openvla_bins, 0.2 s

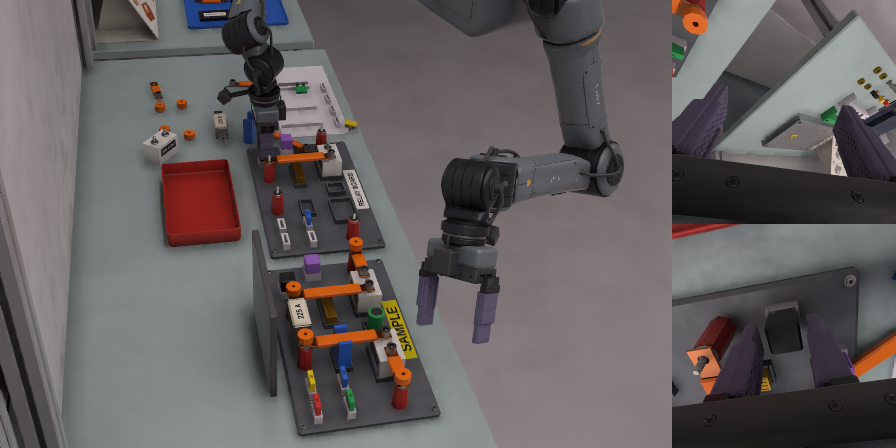R -162 -173 1899, -4 79 61, -21 -61 77, 40. L 171 148 1222, -11 99 12, 68 16 -71, 94. Base. Camera 1098, 5 -79 -61

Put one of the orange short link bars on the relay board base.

128 104 117 128 128 128 108 128 128 128 128 128 128 255 128 128 128
